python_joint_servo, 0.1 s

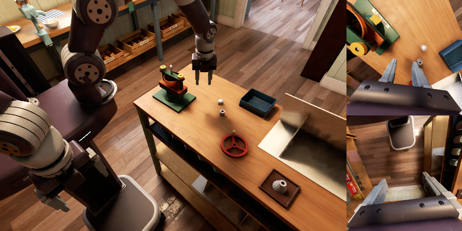R joints -38 3 22 121 0 34 38, 286 -9 265, 0 0 -100, 0 100 0, 94. L joints 69 32 26 89 0 32 -123, 210 581 164, 1 1 -100, 81 59 1, 41. Torso joints 861. Base. Camera 579 22 693, -48 46 -75, 75 66 -7
right.servo_j([-0.668, 0.054, 0.377, 2.111, 0.001, 0.601, 0.667])
right.gripper.move(0.094)
left.servo_j([1.205, 0.555, 0.447, 1.555, 0.000, 0.567, -2.151])
left.gripper.move(0.041)
torso.move(0.861)
base.move(0.000, 0.000, 0.000)

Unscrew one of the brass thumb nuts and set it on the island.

right.servo_j([-0.668, 0.053, 0.377, 2.113, 0.001, 0.600, 0.667])
left.servo_j([1.307, 0.434, 0.449, 1.652, -0.008, 0.597, -2.290])
